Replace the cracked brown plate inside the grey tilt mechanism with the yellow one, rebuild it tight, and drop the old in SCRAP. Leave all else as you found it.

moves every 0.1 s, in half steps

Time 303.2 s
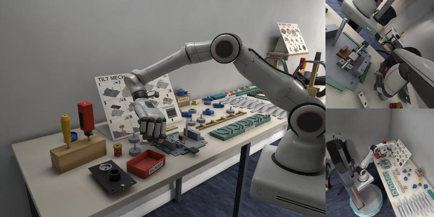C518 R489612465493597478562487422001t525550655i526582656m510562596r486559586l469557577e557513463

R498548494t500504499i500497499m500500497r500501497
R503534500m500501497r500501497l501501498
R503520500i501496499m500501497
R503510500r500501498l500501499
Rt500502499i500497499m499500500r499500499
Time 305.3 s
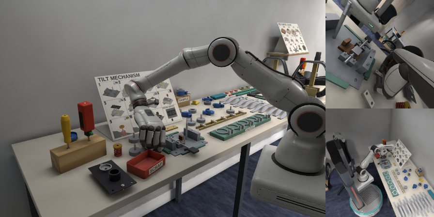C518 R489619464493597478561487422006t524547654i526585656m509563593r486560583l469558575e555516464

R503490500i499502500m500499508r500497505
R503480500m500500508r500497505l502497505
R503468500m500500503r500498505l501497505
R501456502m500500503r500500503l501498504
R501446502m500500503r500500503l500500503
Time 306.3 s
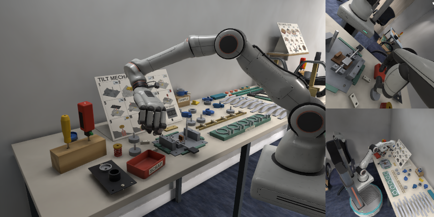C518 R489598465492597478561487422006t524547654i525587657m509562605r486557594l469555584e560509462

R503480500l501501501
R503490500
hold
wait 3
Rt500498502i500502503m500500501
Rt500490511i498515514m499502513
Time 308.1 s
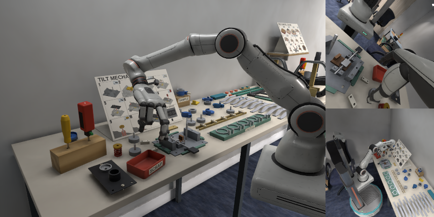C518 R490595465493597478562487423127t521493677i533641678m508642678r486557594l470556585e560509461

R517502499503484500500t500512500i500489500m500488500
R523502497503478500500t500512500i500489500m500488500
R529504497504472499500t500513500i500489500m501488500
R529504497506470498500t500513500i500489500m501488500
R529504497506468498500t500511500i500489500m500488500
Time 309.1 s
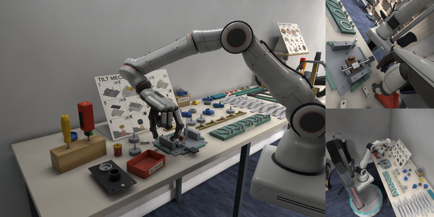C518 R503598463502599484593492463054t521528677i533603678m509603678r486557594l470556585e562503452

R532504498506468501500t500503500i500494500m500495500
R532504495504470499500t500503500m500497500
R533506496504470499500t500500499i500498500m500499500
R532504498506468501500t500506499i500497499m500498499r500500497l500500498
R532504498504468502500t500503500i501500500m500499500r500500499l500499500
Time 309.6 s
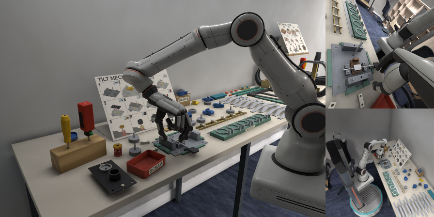C518 R512600463505599490600494493043t522534676i533597678m509599678r486557594l470556584e567497446

R530504496504470502500t500502500i500498500m500498500l500500499
R530504496504470502500t500503500i500498500m500497500r500501496l500501497
R532502498504470502500t500499500i500501500m500500501r500500501l500500501
R533504496504468502500m500501500
R533504496505468503500m500502500r500500503l500500502
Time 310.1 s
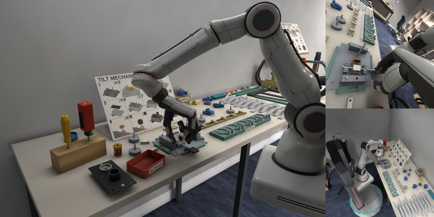C518 R520602463505600495597497522040t522536676i534597678m509597678r486557593l470555584e575491441

R533504496504470505500r500500501l501500500
R532502498503470503500
R532502498503468503500
R532504498503470503500
R532506498503472503500
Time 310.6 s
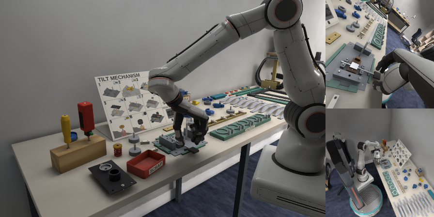C518 R528603462502600499587499550042t521535676i534598678m509598678r486557594l470555584e587484436

R527508499503474503500
R523508500501480502500
R516510500501488502500
R508510501500494500500
R503506500500498500500
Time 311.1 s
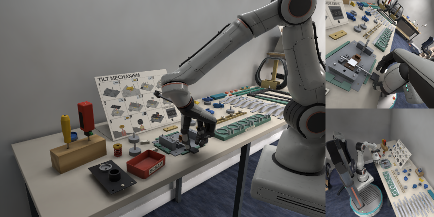C518 R532606462500600500577500563042t521535676i534598678m509598678r486557594l470555584e593482435

R503502500
hold
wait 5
R501500502
R500504500
R500510500502498499500
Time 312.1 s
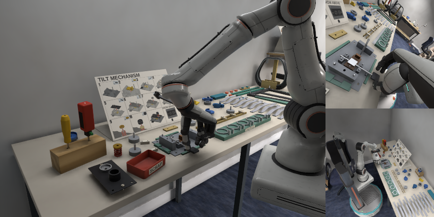C518 R532607462500600500578500563042t521535676i534598678m509598678r486557594l470555584e593482435

R500516500
R503520500
R503518500
R503512500
R501508502
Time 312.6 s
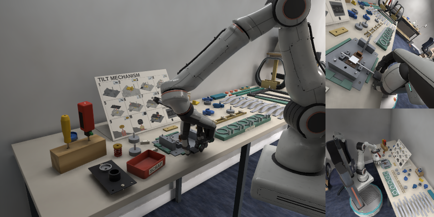C518 R532612462501600501577499564042t521535676i534598678m509598678r486557594l470555584e589483435

hold
hold
Rt500502500i500497500m500498500
Rt500504500i500495500m500495500
Ri500495500
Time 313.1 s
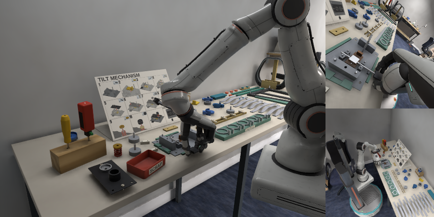C518 R532612462500600501577499564036t522538676i534594678m509595678r486557594l470555584e589484435

Rt500504500i500494500m500495500
Rt500503500i500494500m500495500
Rt500503500i500494500m500495500
Rt500498500i500500499m500495500
Rt500507499i499495499m500498499r500500499
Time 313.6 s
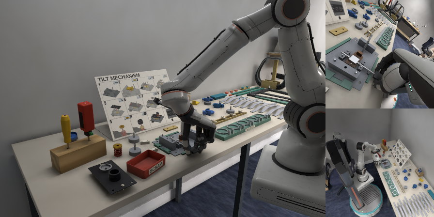C518 R532612462501600501577499564030t522538677i534590678m509589678r486557594l470555584e589483435

Rt502522494i498488496m499492496r500500496l500501497
Rt503535488i497482494m499486493l501500496
Rt504537486i497481493m499484492r500500496l501501496
R502496499t504537486i497480493m499483492r500500496l501501496
R502494499t504536487m499483493r500500496
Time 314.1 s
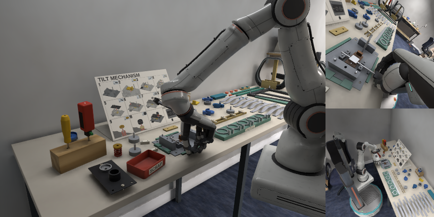C518 R532612461500600501577499564026t522542676i534589678m509589677r486557588l470557579e589484435

R501488502i497479493r500501496l500501497
R501482502r500501496l500501497
R501478502
R501476502r499501496l500501497
R503480500
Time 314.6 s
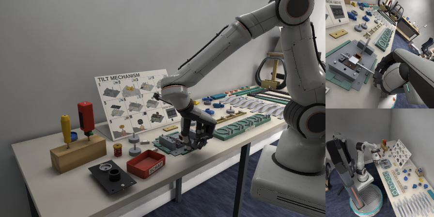C518 R532607462501600500577499564026t522542676i534589678m509589677r486558582l470558574e592483435

R503484500
Rr500502498l500501498
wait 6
R501498502
hold
hold
R501498502
hold
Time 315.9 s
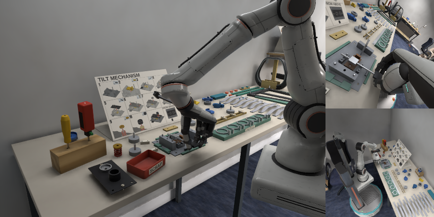C518 R532606462501600500577499564026t522542676i534589678m509589677r486560580l469560572e593482435

R501496502501500502500
R503490500
R502482499
R501468494501500504500
R499458486499500508500
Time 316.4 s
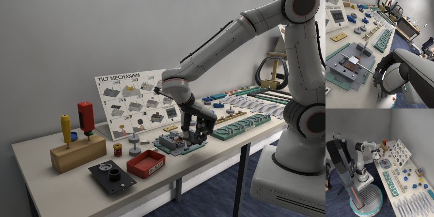C518 R532601461498600501577501564026t522542676i534589678m509589677r486560580l469560572e596481434

R495458465498500510500
R490466446498498510500
R484484423499498511500
R481500410497500513500
R482514411497500513500
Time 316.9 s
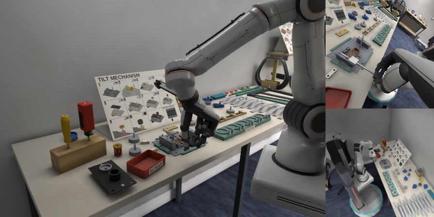C518 R527597442488599499576510564026t522542676i534589678m509589677r486560580l469560572e601480431

R484524423497500513500
R490544444496500511500
R495560465494500512500
R500566484495500509500
R503560497495498507500
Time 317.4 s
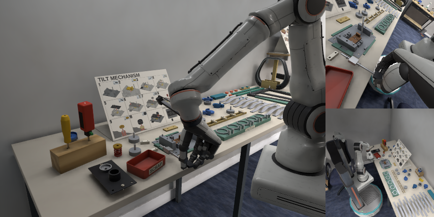C518 R525611430479598497575517564026t522542676i534589678m509589677r486560580l469560572e596481427

R503544503497498505500
R503528503
R501512502
R500506503
hold
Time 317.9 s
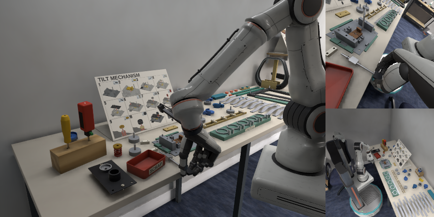C518 R525617430478597496574519564026t522542676i534589678m509588677r486560580l469560572e593482427

R503500503
Rt503537487r499501499
hold
hold
Rt502519495i498490497m500492497
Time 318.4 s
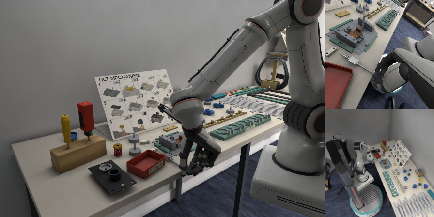C518 R525617430478597496574520564026t521542676i534588678m509588677r485561579l469560572e594482427

R500498503t501500500i500501500m500499500r501500500
Rt500499500m500501500
R501498502t500499500i500502500m500502500
Rt500500499i500503500m500503500
Rt500499499i500504500m500503500r499500500
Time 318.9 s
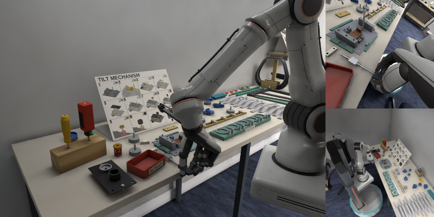C518 R525617430478597496574520564031t521538676i533591678m509591677r486561579l469560572e594482427

Rt500495500i501509500m500506500r499498505l501498505
Ri501510500m500506500l500498504
R501494502t500498500i501509500r500496506l501497508
R501490502i501506500r500499507l500499505
R501480502t500501500r500499506l500500505
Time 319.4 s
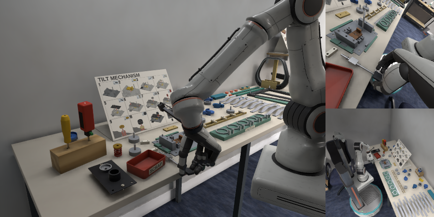C518 R525615430478597496574519564043t521535676i534601678m509598678r486557589l469556580e594482427

R500472503r500501505l500500502
R500466503r500500503l501500502
R501466502i500497500r500500503l501500502
R501474502i499496500l501500502
R501482502l500499502
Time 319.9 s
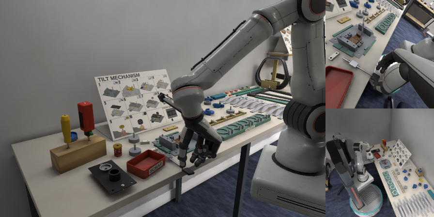C518 R525608431478597496574520564042t521535676i534599678m509598678r486557594l470556584e599480428

hold
hold
Rl501500500
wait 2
Rt500499501i500502501m500499500
Rt500488502i499515503m499489495
Rt500471503i495533503m498470469
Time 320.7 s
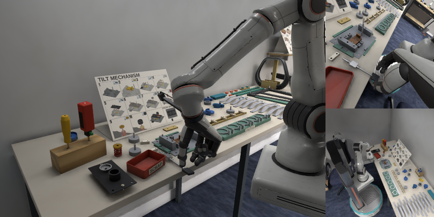C518 R525607431478597496574519564046t521532677i533603679m508595676r486557594l470556584e599480428

Rt500460500i492537500m499469447
Rt501463496i493529496m503482443
Rt501477496i493518495m502495467
Rm500496486
Rt500496499m500498492
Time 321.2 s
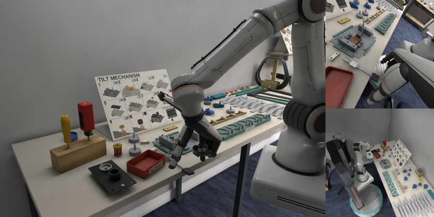C518 R525607431478597496574519564099t522485675i522647677m509562612r486557594l470556584e599480428

hold
R501496502t499504501i499490501
R501492502499496498500t500510502i500484502
R500486503497492497500t500512501i500484501
R499482508496486495500t500513500i500487500
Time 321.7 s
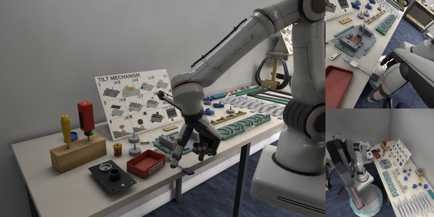C518 R525606431479598495572519566083t522493677i522633678m508562606r486557594l470556584e600480429

R500480516497480493500t500510500i500488500
R499480524497474490500t500511500i500488500
R496484534497472490500t500512500i500487500
R496490542497470490500t500511500i500488500
R495494545496470488500t500511500i500488500
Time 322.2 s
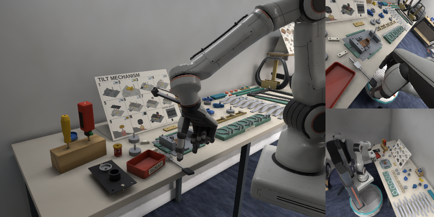C518 R524601438490599487556516581055t522512677i522612678m508562606r486557594l470556584e603479431

R495494545498472488500t500510500i500488500
R495496545500472490500t500510500i500488500
R495496545500472490500t500510500i500489500
R495496545501472489500t500510500i500495500
R495496545501470489500t500511500i500496500
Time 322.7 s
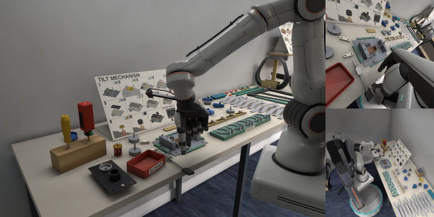C518 R523600450506599484533513593031t522527677i522597678m508562605r486557594l470556584e601480433

R496496542501470489500t499511500i499498500
R496496542502472490500t500506499i500491498m500500499r500500499l500500499
R496496542504472489500t500501500i500499500m501500500r500500501l500499500
R496496542504472489500t500501500i500498500r500500501
R496496542504470489500t501513497i501490497m500500498r500500498l500500498
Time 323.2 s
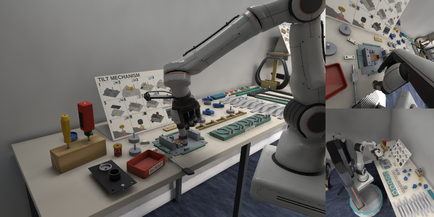C518 R523599461521597489507510599020t521536677i522593678m509561605r486557594l470555584e600480434

R496496542505470491500t500502500i499501500m499500500r500500499l500501500
R496496542505472491500
R497496541505472491500i499508502r500500501l501500502
R496496539507470492500m500500501
R497494541508470491500
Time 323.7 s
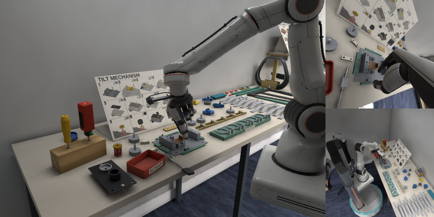C518 R522599473533594500480507598018t521538677i522594678m509562605r486557594l470556585e599480436

R497494541508472491500
R499496540508472491500
R499498540509470492500
R499500537509470492500
R500504531509470492500m499500500
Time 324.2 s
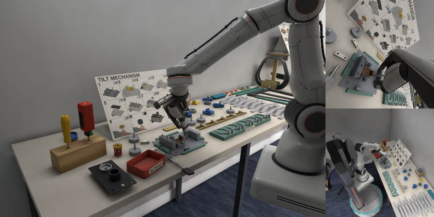C518 R521598485539590517454503589019t521538677i522594678m509562606r486557594l470556585e600480437

R500512523509472495500
R503520516507476497500
R503526507507482497500
R501526502506488498500i500501500
R502520499503492500500
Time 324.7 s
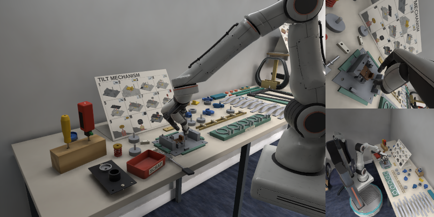C518 R521603489539587531438500578019t521538677i522594678m508562606r486557594l470556585e599480437

R501510502i501500500
Rm499500500
hold
R502498499500500500500
hold
Ri500501500m499500499
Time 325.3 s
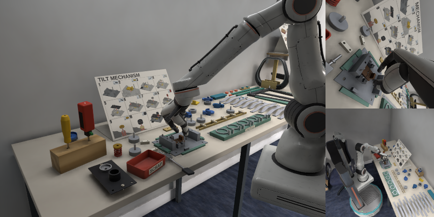C518 R521605489538587532436500577019t521538677i524594678m507562606r486557594l470556585e599480437

hold
hold
R503502500i501501500
R504504502m499500500
R504510502
R501516502502502499500
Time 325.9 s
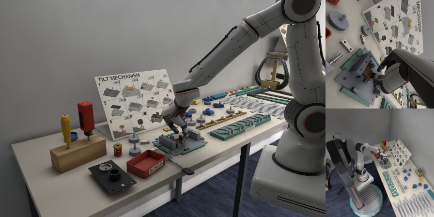C518 R521606490539587532436500577019t521538677i525595678m506562605r486557594l470556585e598481437

R501520502
R503520500
R503514500m499500500
R502510499
hold
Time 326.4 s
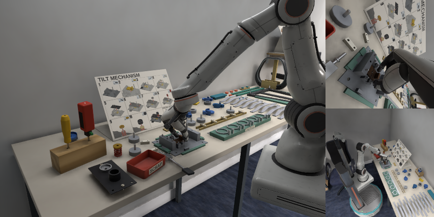C518 R521611490539586532437500578019t521538677i525595678m505562605r486557594l470556585e594482437

Ri501500500
R501498502m499500500
Rt500505500i500498500
hold
Rt500505500i500498500m499500500
Rt500504500i500498500
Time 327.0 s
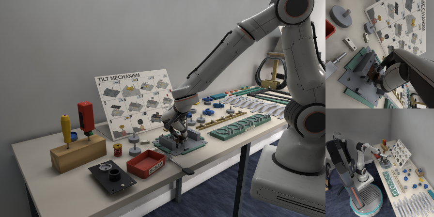C518 R521611490539586532437500578013t521543677i527593678m504562605r486557594l470556585e594482437

Rt500504500i500498500m499500500
Rt500504500i500498500m499500500
Rt500504500i499497500m500500501
Rt500499500i498497500m501500501
Rm502500501
Ri498495499
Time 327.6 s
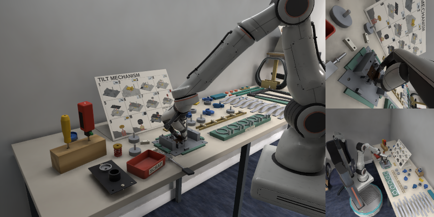C518 R521611490539586532437500578010t521544677i526591679m506561605r486557594l470556585e594482437

Ri498494500m502501500
hold
Ri499495500
Rt500505499i499497498m501500500l500500499
Rt501510498i500493497m501500497r500501497l500500497
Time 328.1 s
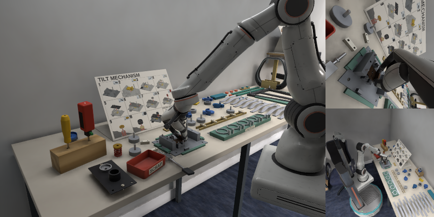C518 R521611490539586532437500578009t521544677i523586678m508562605r486557594l470556584e594482437

Rt501514496i500490496m501500495r500500496l501500496
R503498500r500500496l501501496
R503494500t501512497i501489497m501500495r500500496l501501496
R501492502m500500496r500500496l501501496
R501488502t501511497m500500496r500501496l500501497
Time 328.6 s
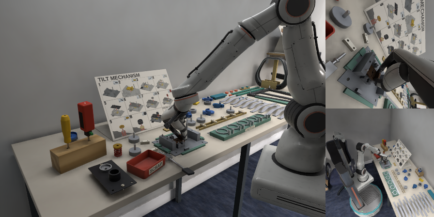C518 R521610490539586532437500578007t521546677i523586678m509563598r486557587l470557578e594482437

R503486500m500500496r500501496l500501497
R503484500m500500496r500501496l500501497
R501488502m500500496r499501496l500501497
R501492502m500500496r499501497l500501497
Rt500511497m500501496r499502498
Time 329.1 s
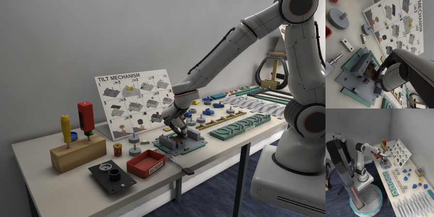C518 R521607490539586532437500578007t521546676i523586678m509563592r486559581l469559573e596481437

hold
R502498499m500501498r500502498l500501499
hold
hold
R501498502
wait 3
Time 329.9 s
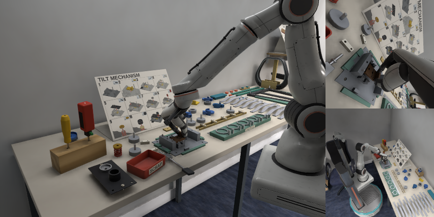C518 R521607490539586532437500578008t520546676i523586678m509564589r486561579l469560572e597481437

R503494500
R503486500
R503468500500504500500
R500450500500508500500
R498426501500514500500
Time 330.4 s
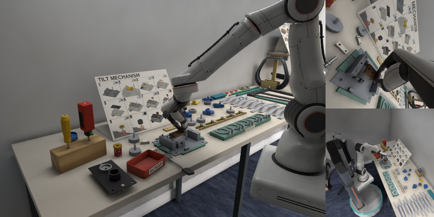C518 R521599490540586531440500580008t520546676i523586678m509564589r486561579l469560572e600480437

R500410503498520501500
R503404503500524503500
R508410501500528500500
R522436498500530500500
R539472497500530500500
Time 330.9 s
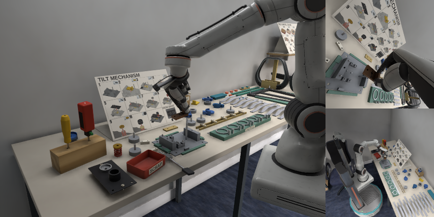C518 R524578489544588520461499592008t520546676i523586678m509564589r486561579l469560572e606479436

R561514492502530499500
R576542490502530499500
R584560486502530499500
R587566486500530500500
R587568486500530500500
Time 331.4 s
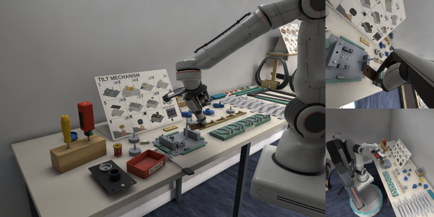C518 R545591485547588508488498599008t520546676i523586678m509564589r486561579l469560572e609478436

R585566488500530500500
R581564486500528500500
R574562487500526500500
R559552491500520500500
R542544494500514500500
